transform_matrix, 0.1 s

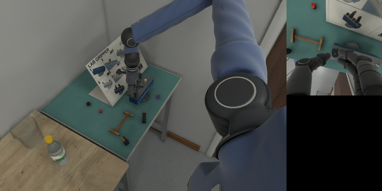R 322 -767 129, 0 1 -100, -34 -94 -1, 20, tips 0 -22 177, 15 21 178, -15 21 178. Base. Camera 313 60 1071, -4 -65 -76, -100 5 0
matrix: 0.941 -0.338 -0.004 0.322 -0.338 -0.941 0.007 -0.767 -0.006 -0.005 -1.000 0.129; gripper: 0.020; thumb: 0.000 -0.022 0.177; index: 0.015 0.021 0.178; middle: -0.015 0.021 0.178
base: 0.000 0.000 0.000

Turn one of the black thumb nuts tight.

matrix: 0.941 -0.339 -0.004 0.322 -0.339 -0.941 0.007 -0.768 -0.006 -0.005 -1.000 0.123; gripper: 0.015; thumb: 0.000 -0.017 0.177; index: 0.015 0.016 0.178; middle: -0.015 0.016 0.178
